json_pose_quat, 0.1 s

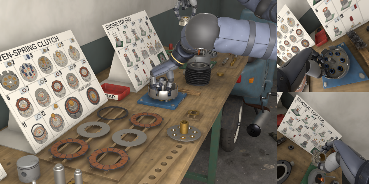R 585 -331 264, 0 0 -100, 100 -1 0, 38, tips 14 20 124, 24 72 125, 6 73 125, -10 43 56, -22 42 51. L 574 52 49, 0 -1 -100, -99 -11 1, 11, tips 15 -28 125, 15 -65 126, 6 -44 72, -10 -40 64, -22 -40 58. Base. Camera 221 1205 532, 33 -87 -37, -93 -36 0
{"right": {"position": [0.585, -0.331, 0.264], "rotation": [0.001, -0.709, -0.705, 0.001], "gripper": 0.038, "thumb": [0.014, 0.020, 0.124], "index": [0.024, 0.072, 0.125], "middle": [0.006, 0.073, 0.125], "ring": [-0.010, 0.043, 0.056], "little": [-0.022, 0.042, 0.051]}, "left": {"position": [0.574, 0.052, 0.049], "rotation": [0.004, 0.745, -0.667, 0.001], "gripper": 0.011, "thumb": [0.015, -0.028, 0.125], "index": [0.015, -0.065, 0.126], "middle": [0.006, -0.044, 0.072], "ring": [-0.010, -0.040, 0.064], "little": [-0.022, -0.040, 0.058]}, "base": [0.000, 0.000, 0.000]}

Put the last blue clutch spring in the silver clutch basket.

{"right": {"position": [0.585, -0.331, 0.265], "gripper": 0.024, "thumb": [0.016, 0.048, 0.116], "index": [0.022, 0.058, 0.122], "middle": [0.006, 0.060, 0.120], "ring": [-0.011, 0.042, 0.056], "little": [-0.021, 0.041, 0.052]}, "left": {"position": [0.573, 0.052, 0.068], "rotation": [0.003, 0.745, -0.667, 0.001], "index": [0.015, -0.064, 0.125], "middle": [0.006, -0.043, 0.073], "ring": [-0.010, -0.040, 0.065]}}
